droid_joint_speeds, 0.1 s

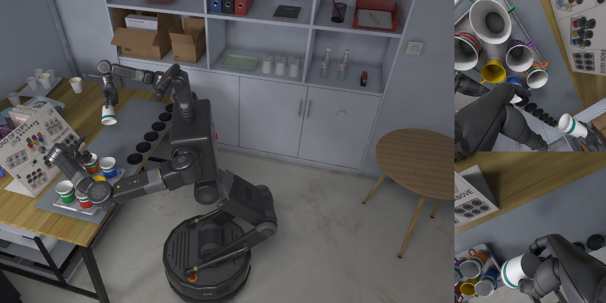R joints 77 63 -50 71 96 -109 92, 489 -404 980, -10 84 -53, 9 -52 -85, 49, tips 15 14 124, 24 78 126, 6 78 125, -10 40 64, -21 39 58. L joints 83 14 -70 65 113 -74 118, 537 -105 976, -28 -96 -8, -4 -7 100, 93, tips 15 7 124, 23 -101 126, 6 -101 125, -10 -41 66, -22 -39 59. Torso joints 238. Base. Camera -85 1235 2094, -3 -75 -66, -100 5 -1

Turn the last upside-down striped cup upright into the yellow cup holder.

[-0.37, -0.05, 0.22, 0.47, 0.52, 0.52, 0.83, 0.52, 0.000, 0.000, 0.000, 0.000, 0.000, 0.000, 0.000, 0.000, 0.000, 0.000, 0.000, 0.000, 0.000, 0.000, 0.000, -0.24, 0.16, 0.12, 0.34, 0.00, 0.42, 0.23, 0.03, 0.000, 0.000, 0.000, 0.000, 0.000, 0.000, 0.000, 0.000, 0.000, 0.000, 0.000, 0.000, 0.000, 0.000, 0.000, 0.001, 0.000, 0.000, 0.00]
